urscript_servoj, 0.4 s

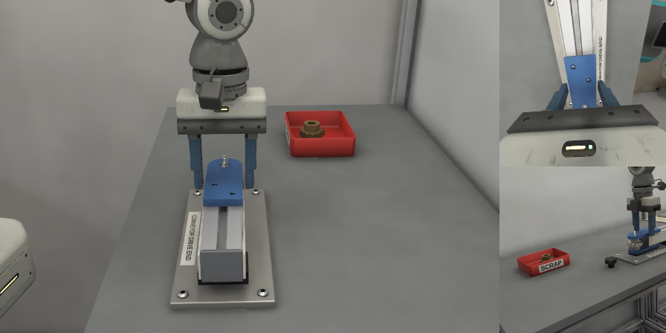R joints -27 16 113 0 51 -75, 470 207 83, 0 0 -100, -98 -22 0, 57. Torso joints 386. Camera 627 -390 397, -18 88 -43, 98 20 -1
servoj([-0.4693, 0.2825, 1.9685, -0.0022, 0.8907, -1.3176])
rq_move(122)
set_torso([0.386])

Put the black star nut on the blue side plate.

servoj([-0.4693, 0.2756, 1.9640, -0.0020, 0.9010, -1.3178])
rq_move(103)
